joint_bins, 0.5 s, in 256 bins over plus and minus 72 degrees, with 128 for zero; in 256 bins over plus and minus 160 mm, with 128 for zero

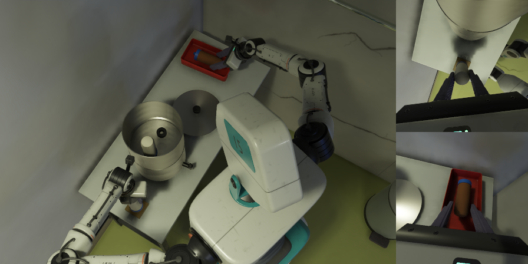R joints 52 50 -80 50 -67 29 -44, 620 -437 41, 55 22 -81, 37 -93 0, 55. L joints 75 50 -101 115 71 -74 25, 380 204 126, 0 0 -100, -69 -72 0, 45. Torso joints 386. Base. Camera -65 289 1696, 28 -25 -93, -68 -73 -1

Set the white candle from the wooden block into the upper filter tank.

142 140 125 151 121 148 132 110 146 133 141 138 151 108 150 69 129 128 128 128
